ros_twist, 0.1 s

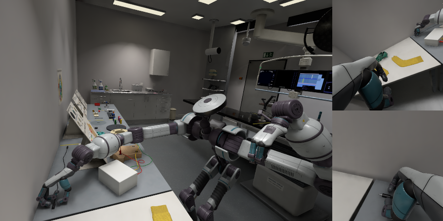R 1107 -69 7, 12 42 -90, 96 -28 0, 10, tips 24 37 133, 26 79 136, 8 54 93. L 429 496 334, 0 0 -100, -100 -1 0, 9, tips 24 -37 133, 26 -79 135, 8 -54 93. Base. Camera 1129 752 663, -60 -77 -22, -80 60 9

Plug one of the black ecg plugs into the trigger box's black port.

right_twist: {linear: {x: 0.003, y: 0.003, z: -0.027}, angular: {x: 0.00, y: 0.00, z: 0.00}}
right_gripper: {position: 0.010}
right_thumb: {thumb_x: 0.000, thumb_y: 0.000, thumb_z: 0.000}
right_index: {index_x: 0.000, index_y: 0.000, index_z: 0.000}
right_middle: {middle_x: 0.000, middle_y: 0.000, middle_z: 0.000}
left_twist: {linear: {x: 0.000, y: 0.000, z: 0.000}, angular: {x: 0.00, y: 0.00, z: 0.00}}
left_gripper: {position: 0.009}
left_thumb: {thumb_x: 0.000, thumb_y: 0.000, thumb_z: 0.000}
left_index: {index_x: 0.000, index_y: 0.000, index_z: 0.000}
left_middle: {middle_x: 0.000, middle_y: 0.000, middle_z: 0.000}
cmd_vel: {linear: {x: 0.000, y: 0.000}, angular: {z: 0.00}}
